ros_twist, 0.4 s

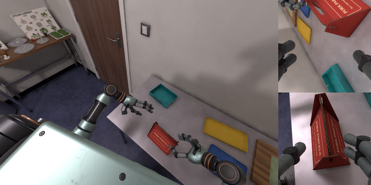R 335 -94 947, 34 70 -63, 88 -48 -5, 58, tips 0 -38 145, 12 37 147, -12 37 146. L 419 117 985, 9 -81 -58, -7 57 -82, 89, tips 0 54 146, 12 -53 147, -12 -52 147. Base. Camera 121 30 1571, 56 23 -79, 38 -92 0

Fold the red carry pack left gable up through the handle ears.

right_twist: {linear: {x: -0.080, y: -0.098, z: 0.060}, angular: {x: -0.01, y: 0.01, z: 0.00}}
right_gripper: {position: 0.060}
right_thumb: {thumb_x: 0.000, thumb_y: 0.000, thumb_z: 0.000}
right_index: {index_x: 0.000, index_y: 0.000, index_z: 0.000}
right_middle: {middle_x: 0.000, middle_y: 0.000, middle_z: 0.000}
left_twist: {linear: {x: -0.001, y: -0.003, z: 0.001}, angular: {x: 0.00, y: 0.00, z: 0.00}}
left_gripper: {position: 0.089}
left_thumb: {thumb_x: 0.000, thumb_y: 0.000, thumb_z: 0.000}
left_index: {index_x: 0.000, index_y: 0.000, index_z: 0.000}
left_middle: {middle_x: 0.000, middle_y: 0.000, middle_z: 0.000}
cmd_vel: {linear: {x: 0.000, y: 0.000}, angular: {z: 0.000}}
